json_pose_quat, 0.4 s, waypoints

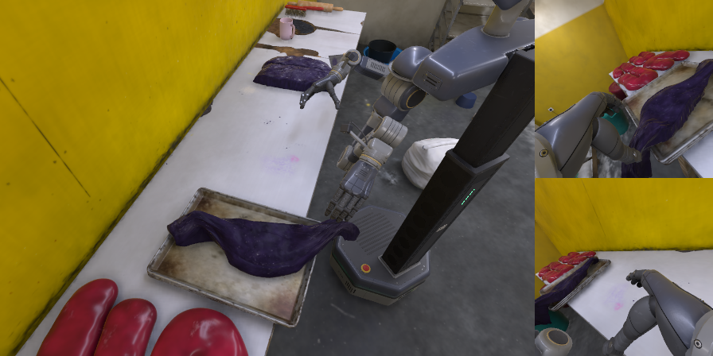R 342 307 177, -70 43 -57, 49 87 5, 96, tips 16 -20 118, 21 114 120, 4 114 121, -13 115 117, -28 112 97. L -78 531 196, 3 35 -94, 55 -79 -28, 85, tips 15 3 125, 21 -96 125, 4 -97 125, -12 -98 122, -28 -98 106. Camera -431 915 872, 59 -29 -76, -45 -90 -1
{"right": {"position": [0.342, 0.307, 0.177], "rotation": [0.444, -0.213, -0.859, -0.141], "gripper": 0.096, "thumb": [0.016, -0.020, 0.118], "index": [0.021, 0.114, 0.120], "middle": [0.004, 0.114, 0.121], "ring": [-0.013, 0.115, 0.117], "little": [-0.028, 0.112, 0.097]}, "left": {"position": [-0.078, 0.531, 0.196], "rotation": [0.165, -0.944, -0.279, -0.064], "gripper": 0.085, "thumb": [0.015, 0.003, 0.125], "index": [0.021, -0.096, 0.125], "middle": [0.004, -0.097, 0.125], "ring": [-0.012, -0.098, 0.122], "little": [-0.028, -0.098, 0.106]}}

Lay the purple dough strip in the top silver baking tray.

{"right": {"thumb": [0.015, -0.021, 0.118], "middle": [0.004, 0.114, 0.120]}, "left": {"position": [-0.096, 0.486, 0.178], "rotation": [0.124, -0.855, -0.493, -0.109], "gripper": 0.086, "thumb": [0.015, 0.003, 0.124], "index": [0.021, -0.097, 0.125], "ring": [-0.013, -0.097, 0.121], "little": [-0.028, -0.099, 0.106]}}
